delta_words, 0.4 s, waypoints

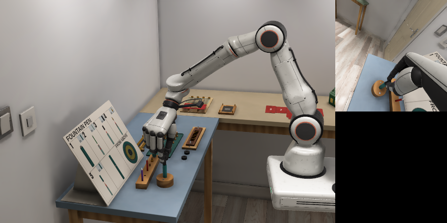R -35 745 1504, -2 100 -6, -57 -6 -82, 0, tips 18 51 177, 24 78 179, 9 63 99, -14 59 88, -31 58 80. Base. Camera 863, -1 35 94, 100 3 0

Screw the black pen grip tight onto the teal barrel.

R right 0 open 5t500496499i502505499m500500499r500500499l500500500 B500500500
